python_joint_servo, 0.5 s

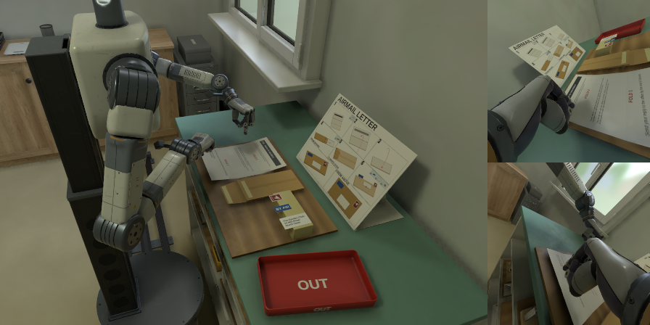R joints -19 17 -47 125 7 -38 -10, 278 81 77, 24 34 -91, 52 74 42, 0, tips 21 44 80, 17 48 125, 6 44 75, -10 40 66, -22 39 60. L joints 17 53 -41 99 100 -36 -46, 480 177 80, 3 -40 -92, -60 73 -34, 0, tips 21 -44 80, 17 -48 125, 6 -43 75, -10 -40 66, -22 -39 59. Torso joints 792. Base. Camera 58 -1005 854, 27 76 -60, 95 -32 2
right.servo_j([-0.324, 0.300, -0.814, 2.175, 0.115, -0.667, -0.177])
right.gripper.move(0.000)
right.move_thumb(0.021, 0.044, 0.080)
right.move_index(0.017, 0.048, 0.125)
right.move_middle(0.006, 0.044, 0.075)
right.move_ring(-0.010, 0.040, 0.066)
right.move_little(-0.022, 0.039, 0.060)
left.servo_j([0.302, 0.922, -0.712, 1.724, 1.753, -0.634, -0.806])
left.gripper.move(0.000)
left.move_thumb(0.021, -0.044, 0.080)
left.move_index(0.017, -0.048, 0.125)
left.move_middle(0.006, -0.043, 0.075)
left.move_ring(-0.010, -0.040, 0.066)
left.move_little(-0.022, -0.039, 0.059)
torso.move(0.792)
base.move(0.000, 0.000, 0.000)

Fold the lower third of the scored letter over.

right.servo_j([-0.321, 0.304, -0.814, 2.165, 0.123, -0.656, -0.175])
left.servo_j([0.300, 0.919, -0.714, 1.721, 1.744, -0.627, -0.806])
left.move_thumb(0.021, -0.045, 0.081)
left.move_ring(-0.010, -0.040, 0.067)
